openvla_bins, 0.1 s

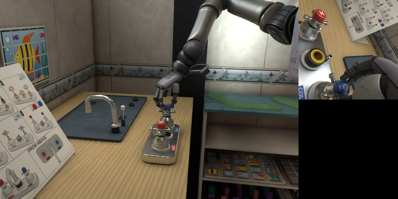R 60 20 932, -1 96 29, -93 10 -37, 23, tips 12 21 104, 20 56 106, 5 57 105, -8 34 56. Base. Camera 396, 1 -96 -29

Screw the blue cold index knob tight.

128 127 128 128 135 130 63 129 126 128 128 128 128 128 130 128 128 128 128 128 128 128
